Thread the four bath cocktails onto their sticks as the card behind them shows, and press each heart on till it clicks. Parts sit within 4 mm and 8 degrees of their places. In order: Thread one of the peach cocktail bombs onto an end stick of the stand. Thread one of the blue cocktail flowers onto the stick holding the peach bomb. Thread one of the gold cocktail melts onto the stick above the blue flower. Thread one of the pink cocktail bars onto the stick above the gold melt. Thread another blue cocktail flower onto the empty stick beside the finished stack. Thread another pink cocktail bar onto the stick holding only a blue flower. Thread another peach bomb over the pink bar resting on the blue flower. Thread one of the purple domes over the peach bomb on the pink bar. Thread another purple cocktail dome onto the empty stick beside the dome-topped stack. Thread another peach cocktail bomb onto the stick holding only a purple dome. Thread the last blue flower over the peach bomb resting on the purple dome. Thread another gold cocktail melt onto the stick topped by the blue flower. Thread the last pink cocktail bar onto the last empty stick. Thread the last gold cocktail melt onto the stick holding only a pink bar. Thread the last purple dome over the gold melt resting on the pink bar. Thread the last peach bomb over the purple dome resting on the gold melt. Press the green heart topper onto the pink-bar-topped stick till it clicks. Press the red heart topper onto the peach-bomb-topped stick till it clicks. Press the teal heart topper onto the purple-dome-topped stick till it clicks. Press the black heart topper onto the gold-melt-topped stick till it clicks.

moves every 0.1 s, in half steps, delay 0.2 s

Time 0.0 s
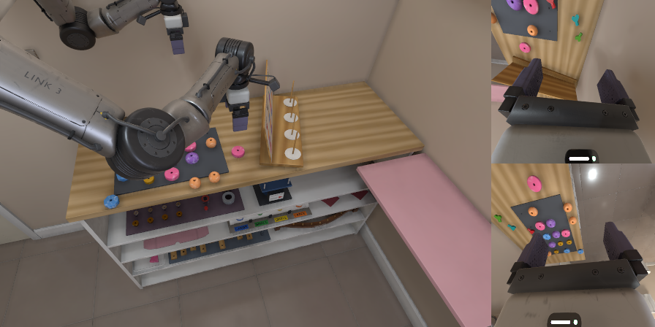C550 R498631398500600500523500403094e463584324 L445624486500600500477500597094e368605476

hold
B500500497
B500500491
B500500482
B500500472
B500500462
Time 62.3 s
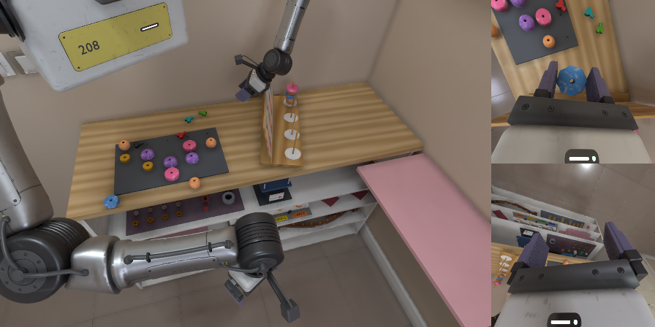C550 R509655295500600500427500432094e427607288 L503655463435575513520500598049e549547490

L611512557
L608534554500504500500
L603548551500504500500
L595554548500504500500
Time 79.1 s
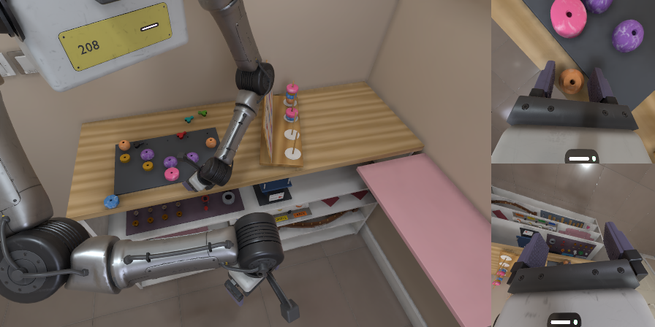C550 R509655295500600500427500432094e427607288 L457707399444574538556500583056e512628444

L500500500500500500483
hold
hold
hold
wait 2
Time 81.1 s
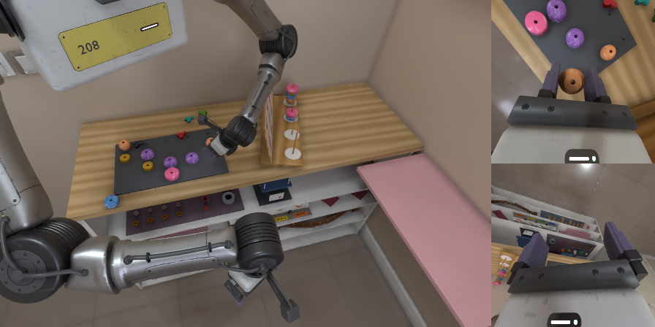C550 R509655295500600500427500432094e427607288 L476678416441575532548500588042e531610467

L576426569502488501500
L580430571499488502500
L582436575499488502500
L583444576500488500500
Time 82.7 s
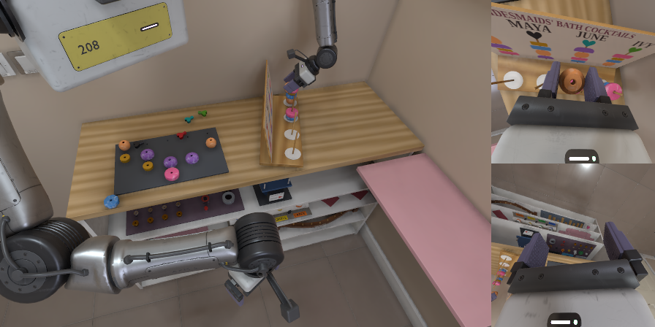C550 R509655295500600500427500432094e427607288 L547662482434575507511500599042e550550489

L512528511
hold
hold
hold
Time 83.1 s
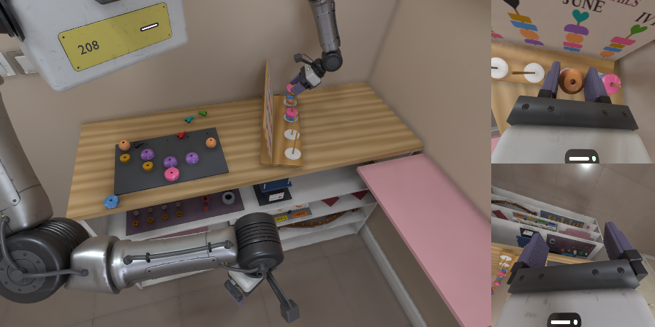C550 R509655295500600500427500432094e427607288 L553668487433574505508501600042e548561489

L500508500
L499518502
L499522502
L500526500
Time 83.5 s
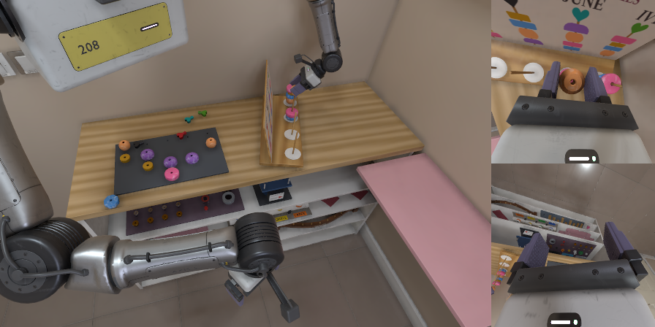C550 R509655295500600500427500432094e427607288 L553669487433574505508500600042e548561489

L501544498
L501564498
L498574499e488582472
L498572499
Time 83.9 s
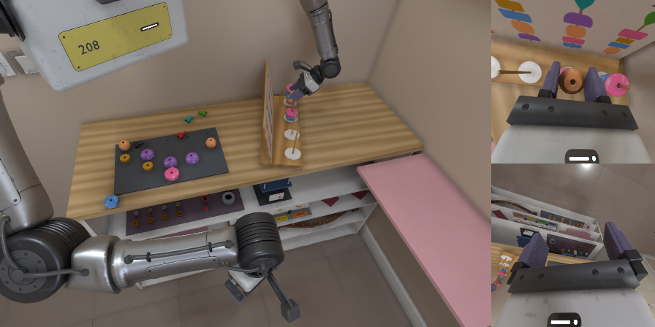C550 R509655295500600500427500432094e427607288 L553677488433574505508500600042e546569487

L501552498501500498500
L500530500501500498513
L500512500
L500504500500500500500
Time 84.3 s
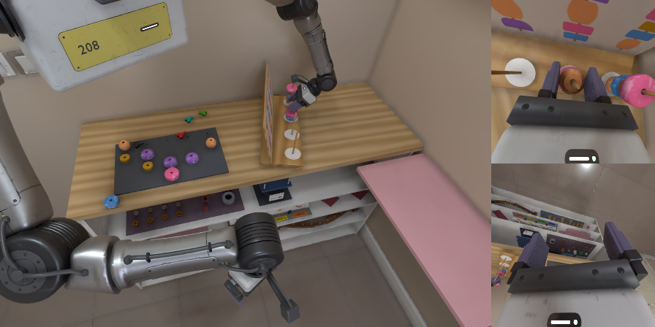C550 R509655295500600500427500432094e427607288 L553690487433574505508500600042e543584482

hold
hold
hold
hold
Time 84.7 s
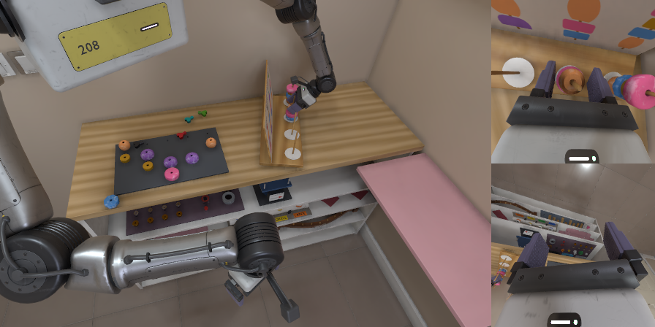C550 R509655295500600500427500432094e427607288 L553691487433574505508500600055e543586481

hold
L514472500
L524440497
L516406491
L486392481500500500510
L448400467
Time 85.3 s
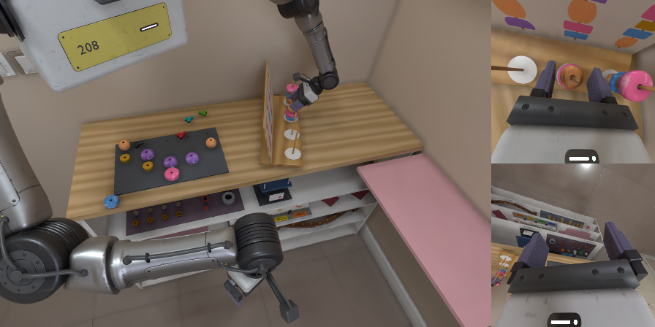C550 R508655294500600500427500432094e427607288 L556685487434575505508500600055e545581483

L415420451
L394434442
L390442442
L387448442
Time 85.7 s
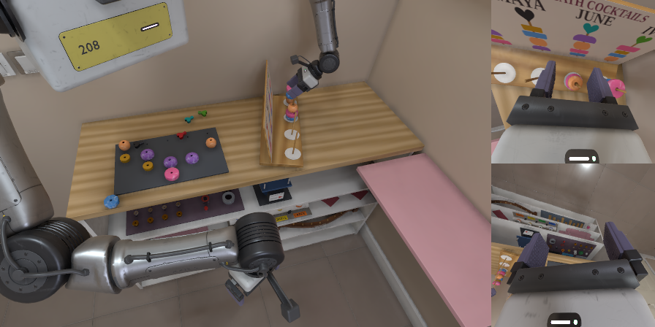C550 R509655295500600500427500432094e427607288 L547665480434575506508499600055e549555489

L385456441
L383480437
L383508437
L383534437
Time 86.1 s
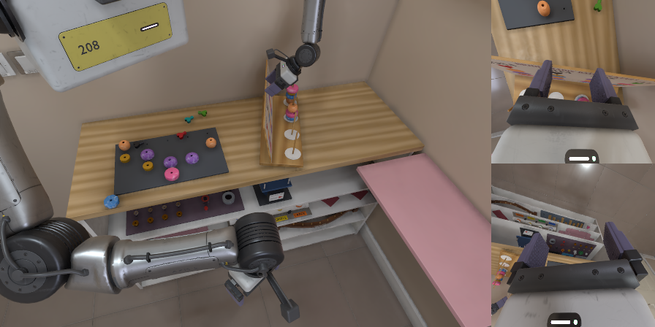C550 R509655295500600500427500432094e427607288 L523654468434575506508499600065e550541489

L386548439
L390556442
L392560441
L396564443e461622490
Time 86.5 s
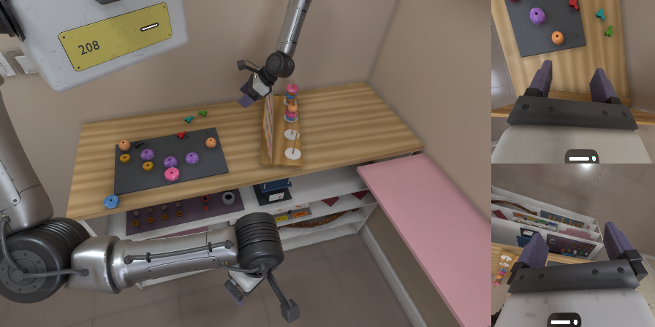C550 R509655295500600500427500432094e427607288 L499659455434575506508500600065e548555490

L396564443
L397564442
L396562446
L400562448
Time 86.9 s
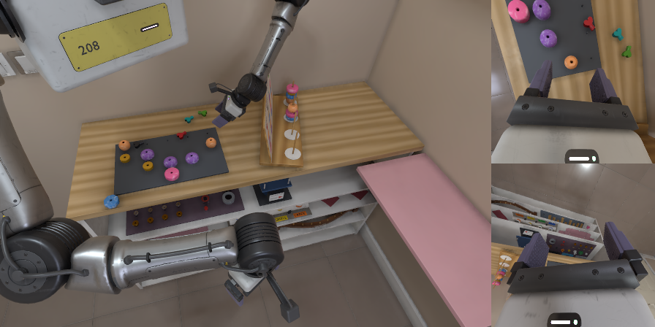C550 R509655295500600500427500432094e427607288 L476673443433574505508500600065e539581489

L409558452
L434554462
L458546476
L482526490
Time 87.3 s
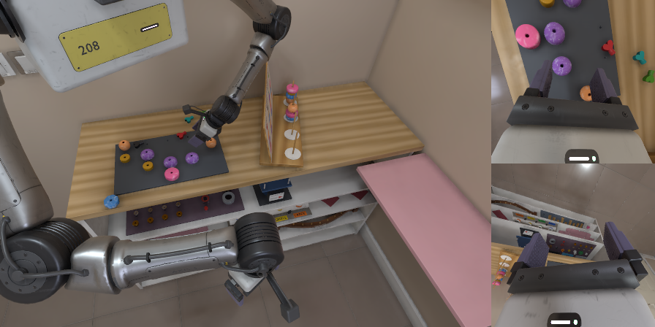C550 R509655295500600500427500432094e427607288 L455686431433574505508500600065e524603483

hold
L502500501
hold
L500504500
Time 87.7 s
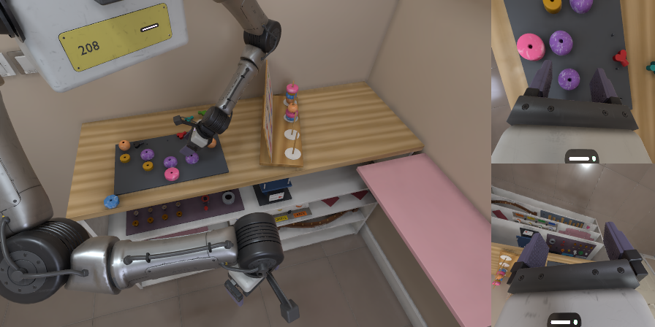C550 R509655295500600500427500432094e427607288 L449692428433574505508500600065e519610480

L502526501
L503548499
L501556498
L501554498
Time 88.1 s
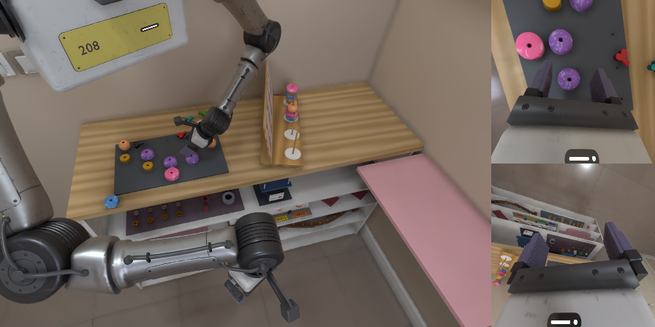C550 R509655295500600500427500432094e427607288 L450694428434575505508500600065e518610479

L502540501
L502526501
L500512500
hold
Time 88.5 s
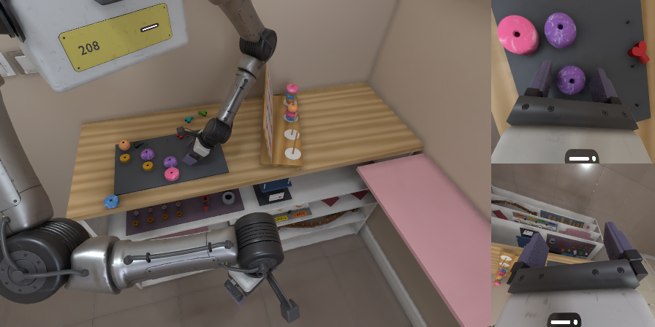C550 R509655295500600500427500432094e427607288 L450705428433574505508500600065e515615475

hold
L502500501500500500484
hold
hold
hold
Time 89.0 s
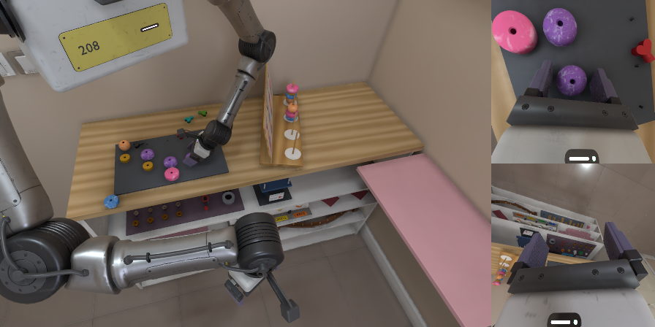C550 R509655295500600500427500432094e427607288 L450707428433574505508500600065e514616474

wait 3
L500500500500500500497
hold
hold
L502472501
L508442506e529468522
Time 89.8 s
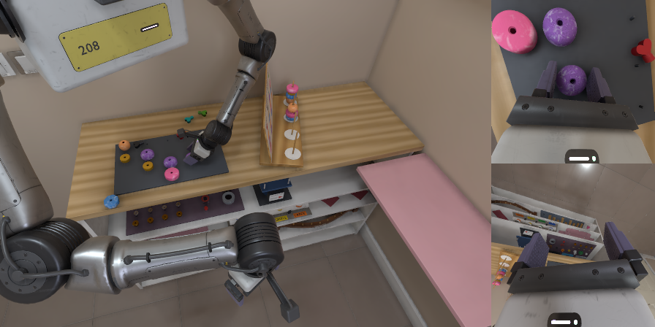C550 R509655295500600500427500432094e427607288 L450707428433574505508500600051e514616474

L536426522e551446532
L565424537
L584424548
L590426552
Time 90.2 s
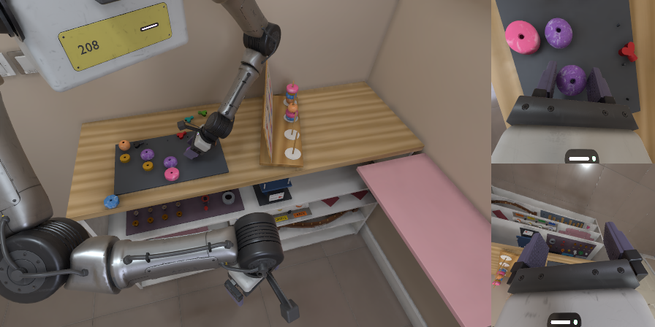C550 R508655295500600500427500432094e427607288 L453697430434575505508500600051e520609478

L592428553
L593430551
L593430551
L595430553
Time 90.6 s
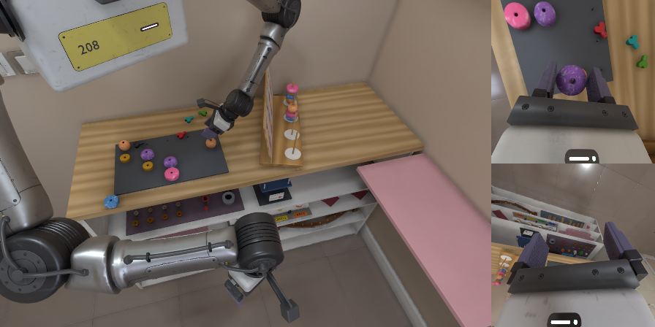C550 R509655295500600500427500432094e427607288 L471681441434575505508500600051e535589487

L595430553
L595430553
L595434553
L595438555
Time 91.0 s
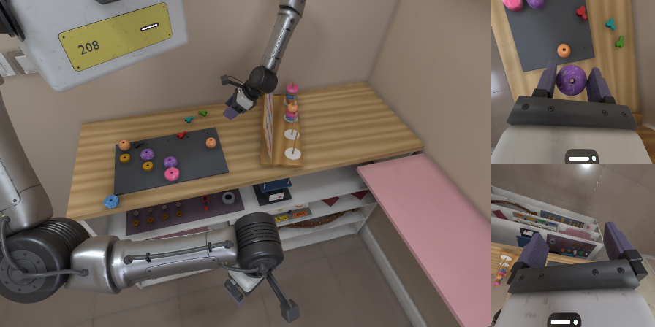C550 R509655295500600500427500432094e427607288 L491666452434575505508500600051e545565490

L601456557
L605476559
L608496562
L608510562
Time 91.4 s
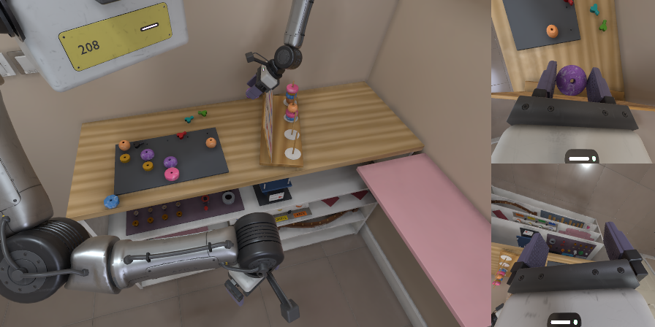C550 R509655295500600500427500432094e427607288 L512653464434575505508500600051e550542489

L605530559
L600548556
L590558552
L579558547
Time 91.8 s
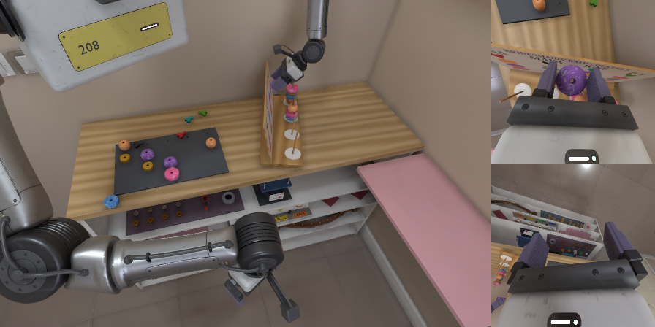C550 R509655295500600500427500432094e427607288 L535655477433574505508500600051e550542489

L558554535
L534548521
L513532509
hold
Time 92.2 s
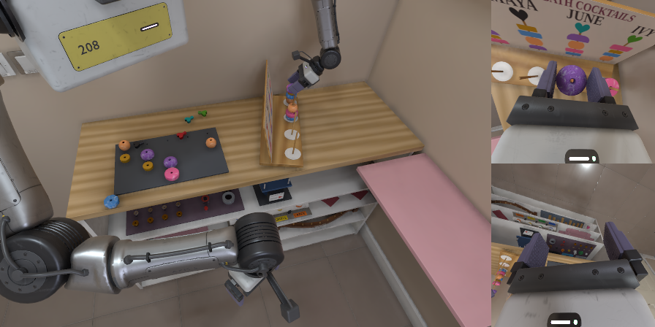C550 R509655295500600500427500432094e427607288 L552666486433574505507501600051e549558489

hold
hold
L500508500
L502518501
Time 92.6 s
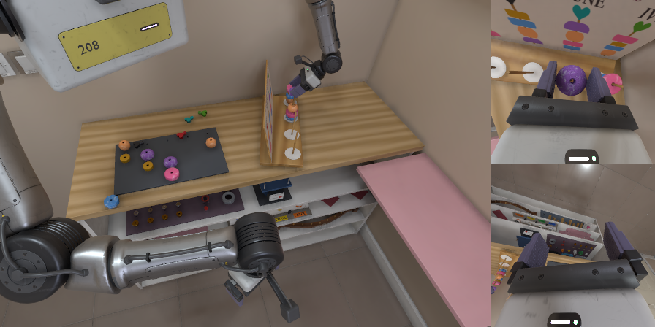C550 R509655295500600500427500432094e427607288 L553670488433574505508500600051e548562488

L503522499
L501526498
L500542500
L500558500
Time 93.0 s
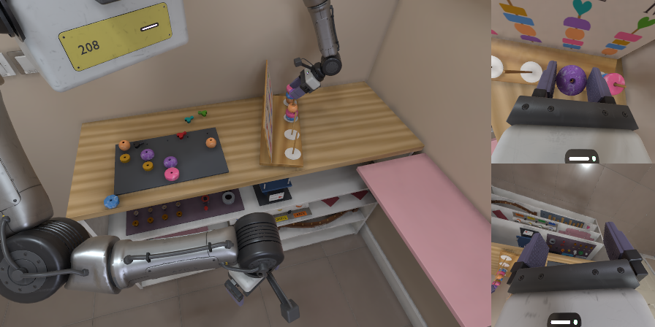C550 R509655295500600500427500432094e427607288 L554673488433574505508500600051e547566488

L498550499
L500528500500500500513
L502510501
hold
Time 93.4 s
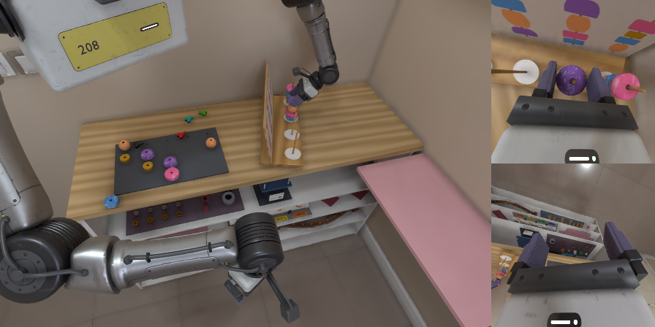C550 R508655295500600500427500432094e427607288 L554683487433574505508500600051e545577485

hold
hold
hold
L513474499
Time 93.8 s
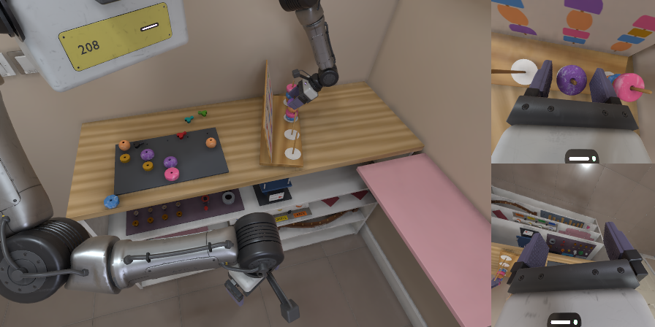C550 R509655295500600500427500432094e427607288 L554684488433574505508500600064e545578484

L521444495
L500420483500504500500
L458414469500510500500
L420422458500514500500
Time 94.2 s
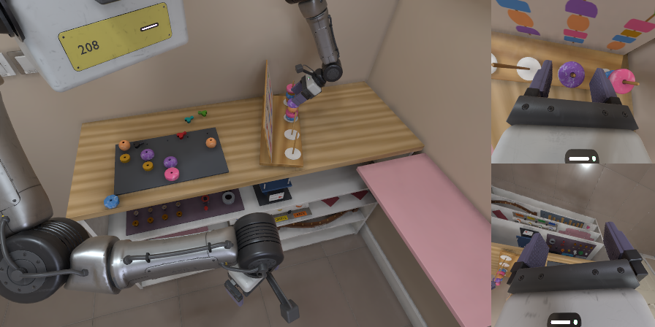C550 R509655295500600500427500432094e427607288 L556676487434575506508500600064e546573485

L398432450499516502500
L389440446499516502500
L388444448499516502500
L386456447499516502500
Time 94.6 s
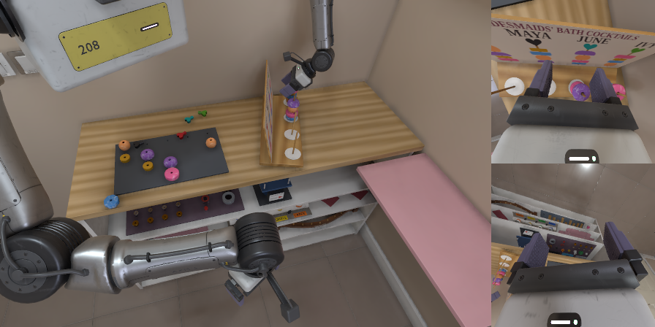C550 R509655295500600500427500432094e427607288 L539661477435575513519500598064e550551489

L381474443501518503500
L380500442501518503500
L382522442500518500500
L385538445500516500500
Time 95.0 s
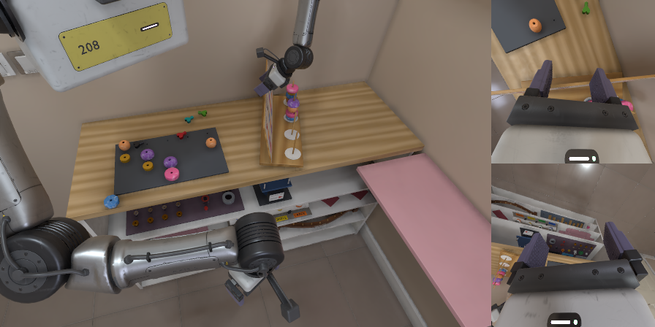C550 R509655295500600500427500432094e427607288 L515653466437574521532500595064e550543489

L387546445499516502500e475622495
L389550446500516500500e469630486
L392550446498518499500
L391550447500518500500
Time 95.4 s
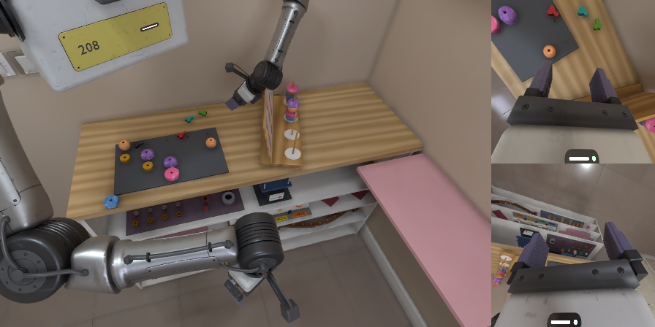C550 R509655295500600500427500432094e427607288 L491661454439574529543500590064e546563490

L389550446500518500500
L389552446500516500500
L389550446500516500500
L391550447500516500500
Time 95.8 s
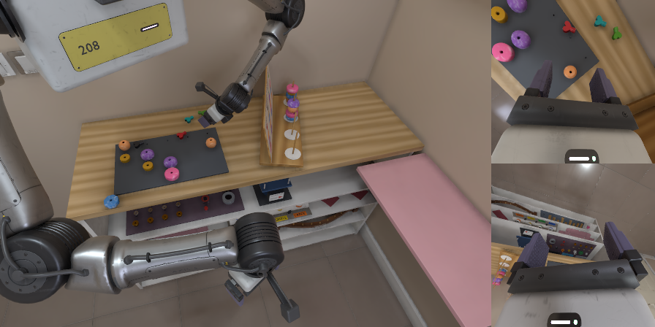C550 R509655295500600500427500432094e427607288 L467672443444574537555500584064e536592484

L392550446500518500500
L394548449500518500500
L403546453500516500500
L430542464500510500500
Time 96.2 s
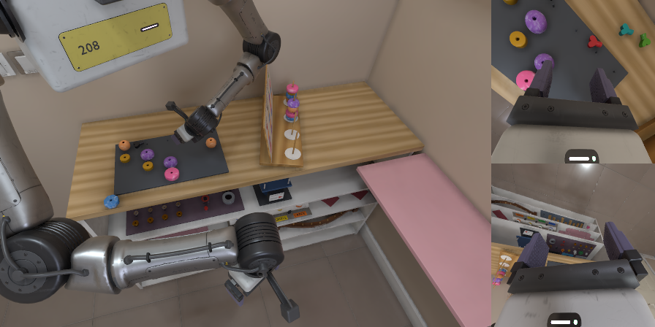C550 R509655295500600500427500432094e427607288 L444683431449574544565500576064e518615472

L455538477498506499500
L481524489
hold
hold
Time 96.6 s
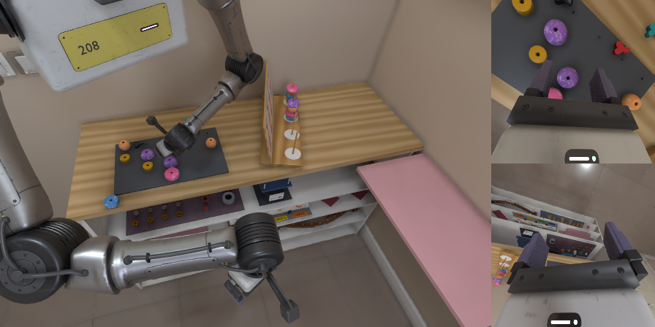C550 R509655295500600500427500432094e427607288 L430692425453575547570500571064e504627460

L502500501
L500504500
L502526501
L502548501e495506482
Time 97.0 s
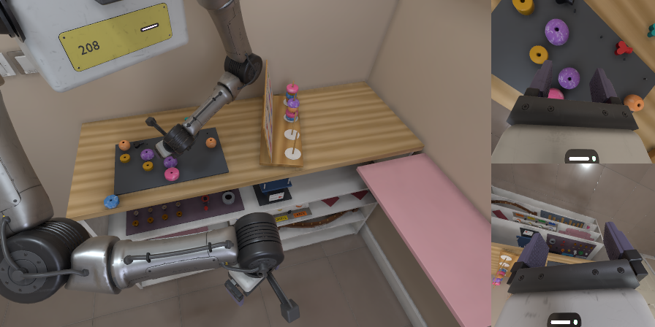C550 R509655295500600500427500432094e427607288 L430692425453575547570500572064e503627460

L502558501
L503554499
L500540500
L500524500
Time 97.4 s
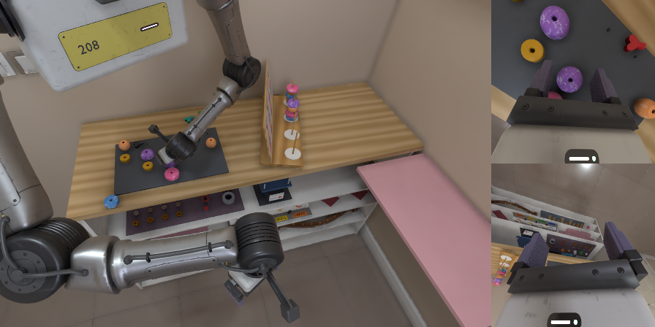C550 R509655294500600500427500432094e427607288 L431702425453575547570500572064e502628457

L500512500
hold
hold
L500498500500500500484
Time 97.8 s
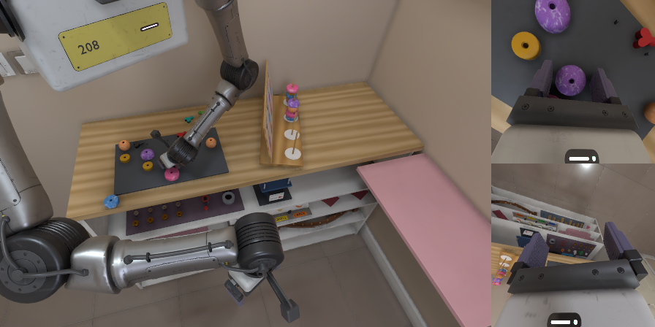C550 R509655295500600500427500432094e427607288 L431707425452575547570500572064e500629455

hold
L500500500
hold
hold
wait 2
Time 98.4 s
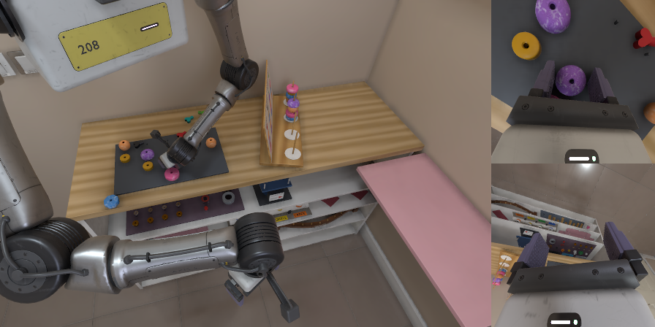C550 R509655295500600500427500432094e427607288 L431706425452575547570500572053e500629455

hold
L504470501
L512440503
L543426515500494500500
L576426523502486501500
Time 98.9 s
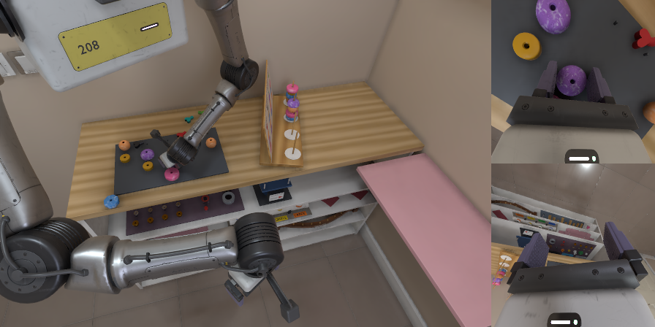C550 R508655295500600500427500432094e427607288 L431704425452575547570500572051e500629456

L602428531502482501500
L610432534500482500500
L610434534500482500500
L611434532500482500500e589404554
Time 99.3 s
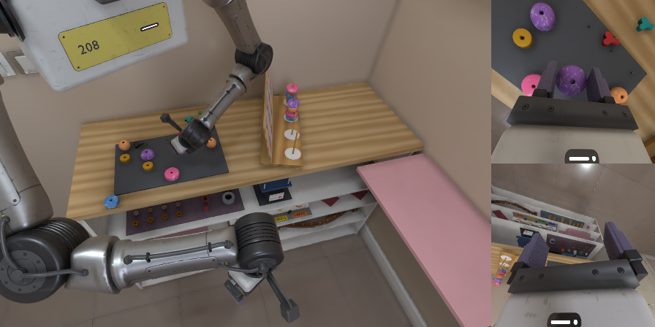C550 R509655295500600500427500432094e427607288 L445689429449574543564500577051e514620467

L612434531500482500500e587396547
L611434532500482500500
L610434534502482501500
L611434532500480500500
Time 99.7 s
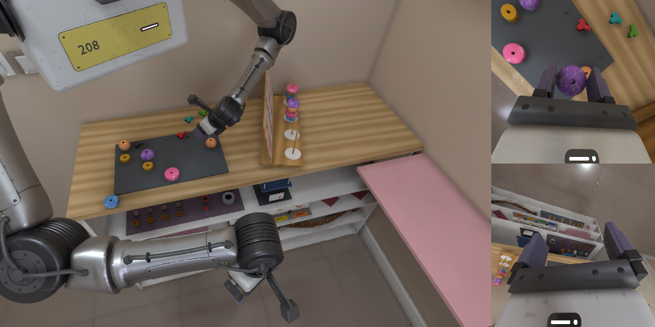C550 R509655295500600500427500432094e427607288 L468675436444575535553500585051e532600479

L612434531500480500500
L611438532500482500500
L614448532500482500500
L617462534500480500500
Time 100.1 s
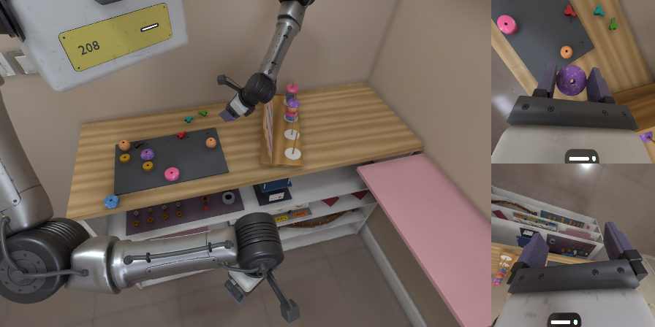C550 R509655295500600500427500432094e427607288 L491661443439575527541500591051e545573487

L622482535500480500500
L623502536500480500500
L619526535500480500500
L614546535500480500500
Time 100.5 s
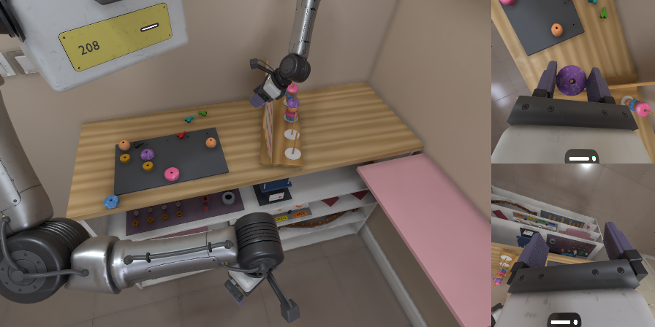C550 R509655295500600500427500432094e427607288 L516652450436575518528500596051e550551489

L606558529500482500500
L594560525500484500500
L567556519500490500500
L540550513502494501500
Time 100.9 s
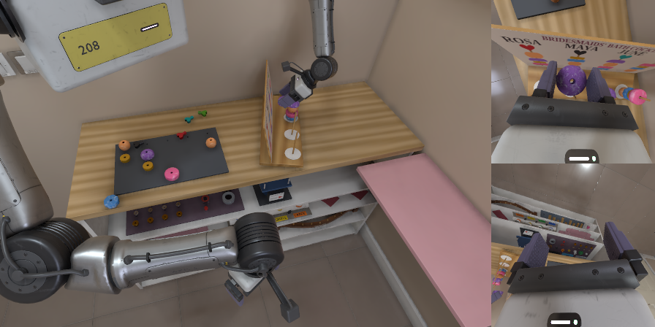C550 R509655295500600500427500432094e427607288 L541660457434574509513500599051e550555488

L515532506
hold
hold
hold
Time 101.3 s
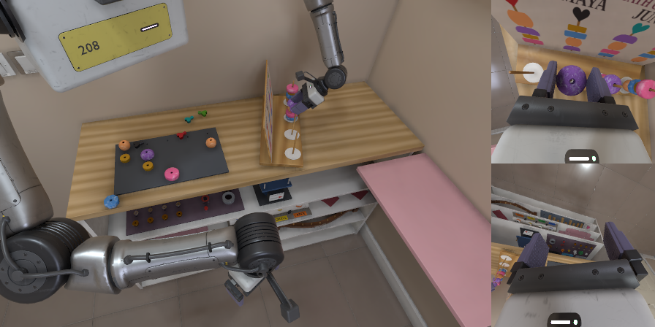C550 R509655295500600500427500432094e427607288 L551670460433574505507500600051e549566486

L500510500
L500518500
L501522498
L500526500
